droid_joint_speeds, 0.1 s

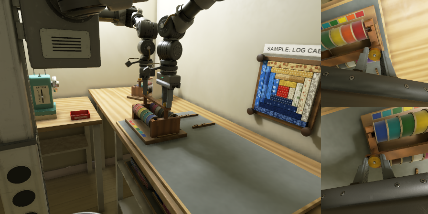R joints 105 13 -125 124 -56 -4 -161, 403 -130 973, 0 0 -100, 6 100 0, 27. L joints 94 12 -108 116 -72 -4 160, 418 89 973, 0 0 -100, 54 84 0, 27. Torso joints 826. Base. Camera -30 -771 1206, 51 81 -31, 85 -52 4

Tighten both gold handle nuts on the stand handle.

[-0.05, 0.04, 0.09, 0.00, -0.10, 0.00, 1.95, 0.85, 0.16, -0.05, -0.23, 0.02, 0.26, 0.05, -1.93, 0.84, -0.001, 0.000, 0.000, 0.00]
